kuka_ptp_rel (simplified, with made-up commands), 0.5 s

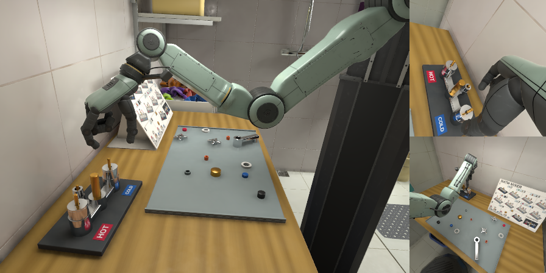R joints 45 39 83 22 -90 -31, 632 -418 169, 3 0 -100, 99 -14 3, 46, tips 19 9 149, 20 96 143, 8 52 89, -13 48 80. Torso joints 640. Base. Camera 896 143 456, -67 -62 -41, -69 72 5

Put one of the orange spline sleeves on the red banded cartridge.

PTP_REL {A1 7.33, A2 -12.80, A3 17.47, A4 1.67, A5 -5.74, A6 -0.50}
GRIP(25.6)
SET_thumb({thumb_x 2.7, thumb_y 13.0, thumb_z -18.6})
SET_index({index_x 1.5, index_y -8.7, index_z -7.3})
